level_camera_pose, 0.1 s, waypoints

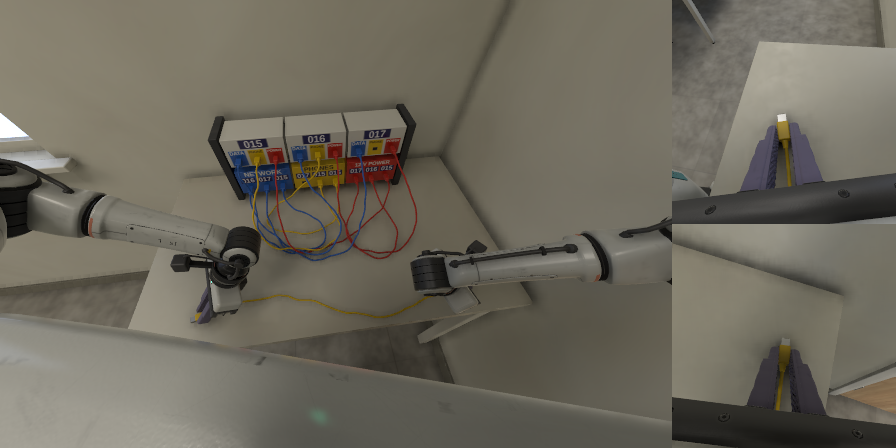R 331 563 218, 64 74 23, 33 0 -94, 15. L -318 563 143, -56 79 -25, -41 0 91, 17. Base. Camera 580, 0 81 59, 100 0 0
R583641304564574523533500406015 L420641286444579475459500591017 B500500500

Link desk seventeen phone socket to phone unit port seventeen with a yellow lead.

R583641305563575523535499406009 L420641286444579474458500591009
